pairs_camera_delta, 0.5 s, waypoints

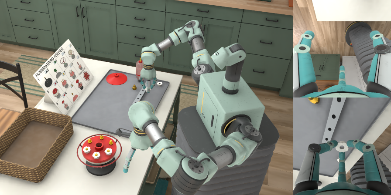R 9 -57 2095, -1 78 63, 90 28 -33, 30, tips 0 -22 147, 19 11 146, -21 12 146. L -19 238 1360, -1 78 63, -23 -61 76, 142, tips 0 82 147, 71 -41 147, -71 -41 147. Base. Camera 1362, 1 -78 -63

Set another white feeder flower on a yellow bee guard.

R: position x=-111 y=+84 z=-171 rotation rx=+0.0 ry=-5.1 rz=-4.3 grip=-15 thumb thumb_x=+0 thumb_y=+6 thumb_z=-2 index index_x=-8 index_y=-4 index_z=-4 middle middle_x=+8 middle_y=-4 middle_z=-3 | L: position x=+0 y=+0 z=+0 rotation rx=+0.0 ry=+0.0 rz=+0.1 | base forward=+0 left=+0 turn_left=+0.0
